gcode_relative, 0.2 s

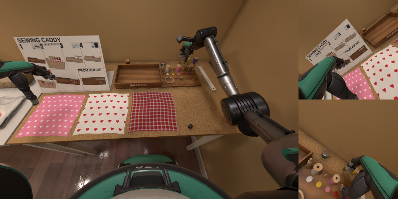R 702 -248 919, 6 0 -100, 100 0 6, 45, tips 15 17 124, 24 77 125, 6 77 125, -10 40 66, -21 39 59. L 380 371 1020, 0 1 -100, -100 0 0, 96, tips 15 12 123, 21 -106 124, 4 -106 125, -13 -107 122, -28 -104 102. Base. Camera 125 -3 1297, 57 -2 -82, -4 -100 0

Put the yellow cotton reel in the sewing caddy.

T1 G91 G1 X-1.2 Y-1.8 Z2.5 A0.0 B-0.4 C0.0 S44.9
